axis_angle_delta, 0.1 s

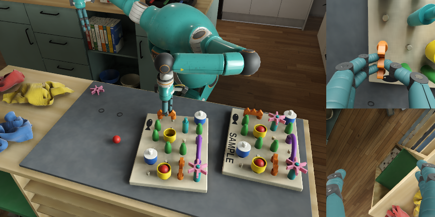R 364 -377 1057, 0 1 -100, 32 95 1, 126, tips 0 -75 146, 12 74 147, -12 74 147. L 424 355 932, -7 -3 -100, 76 65 -8, 6, tips 0 12 144, 12 -10 146, -12 -10 146. Base. Camera 983 977 1661, -50 -57 -65, -75 67 -2

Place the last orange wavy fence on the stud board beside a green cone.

right position: 0.0 0.0 0.0
left position: 0.2 0.0 -0.8; rotation: -0.67 -0.75 0.03 1.3; gripper: 0.0; thumb: 0.0 -2.6 -1.5; index: 0.0 2.1 -1.0; middle: 0.0 2.1 -1.1
